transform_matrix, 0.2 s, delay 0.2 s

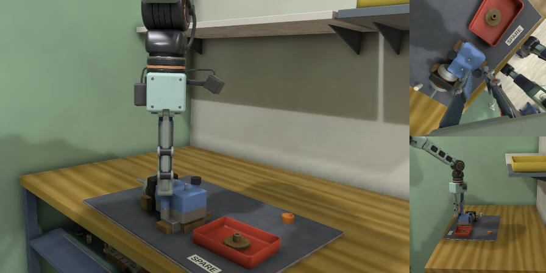R 464 163 95, 0 0 -100, -61 -80 0, 28. Base. Camera 95 -313 288, 68 71 -19, 72 -69 3
matrix: 0.796 -0.605 0.000 0.464 -0.605 -0.796 -0.002 0.163 0.001 0.002 -1.000 0.095; gripper: 0.028
base: 0.000 0.000 0.000

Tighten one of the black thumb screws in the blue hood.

matrix: 0.999 0.039 0.001 0.463 0.039 -0.999 -0.004 0.163 0.001 0.005 -1.000 0.096
